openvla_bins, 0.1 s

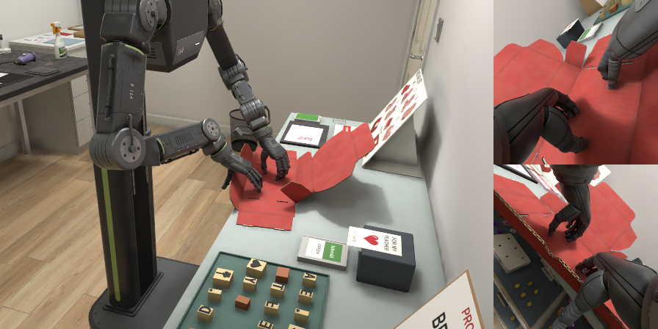R -14 65 1280, 3 90 44, 100 -2 -2, 81, tips 13 -13 102, 18 88 105, 3 89 105, -11 90 103, -23 88 86. L 77 30 1350, -4 90 44, -76 -32 57, 40, tips 8 -13 104, 18 -65 106, 4 -66 105, -11 -66 102, -24 -68 92. Base. Camera 1430, 5 -90 -44

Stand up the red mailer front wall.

128 128 128 128 128 128 255 128 128 128 128 128 128 128 128 128 128 128 128 128 128 128 128 128 128 128 128 128 143 128 128 128 128 128 128 128 128 128 128 128 128 128 128 128 128 128 128
